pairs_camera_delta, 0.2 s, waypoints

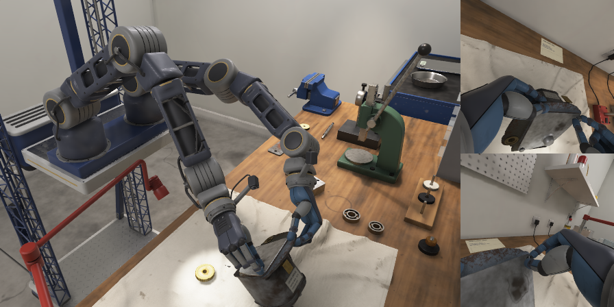R 53 213 684, 58 81 6, -11 15 -98, 0, tips 14 31 104, 14 49 105, 6 38 52, -8 36 47. L 130 175 745, -59 65 -49, -70 -71 -10, 0, tips 14 -34 104, 17 -45 104, 5 -45 105, -10 -45 102. Camera 704, -1 -84 -54

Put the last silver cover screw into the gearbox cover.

R: position x=+0 y=+2 z=-1 rotation rx=+6.6 ry=+9.1 rz=+0.5 grip=+1 thumb thumb_x=+1 thumb_y=+10 thumb_z=-3 index index_x=+2 index_y=-10 index_z=-4 middle middle_x=+0 middle_y=+0 middle_z=+0 ring ring_x=+0 ring_y=+0 ring_z=+0 | L: position x=-3 y=+6 z=+3 rotation rx=+0.7 ry=+0.0 rz=+0.3 thumb thumb_x=+4 thumb_y=-37 thumb_z=-25 index index_x=-1 index_y=+19 index_z=-10 middle middle_x=+0 middle_y=+11 middle_z=-6 ring ring_x=+1 ring_y=+8 ring_z=-4
